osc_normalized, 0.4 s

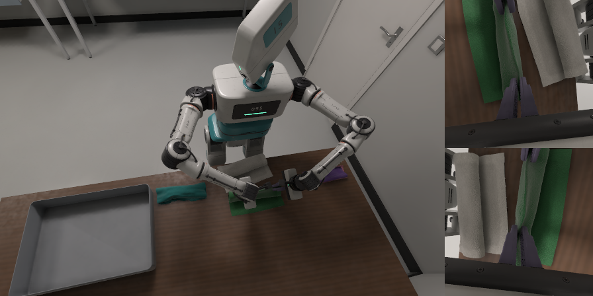R 404 -61 870, -28 18 -94, 96 1 -28, 8. L 401 91 870, -28 -18 -94, -96 -1 28, 7. Base. Camera 718 -305 1888, -49 15 -86, 19 98 6

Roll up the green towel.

[0.115, 0.000, 0.017, 0.036, 0.294, -0.026, 0.94, 0.113, 0.003, 0.009, -0.045, 0.302, 0.023, 0.91, 0.000, 0.000, 0.000]
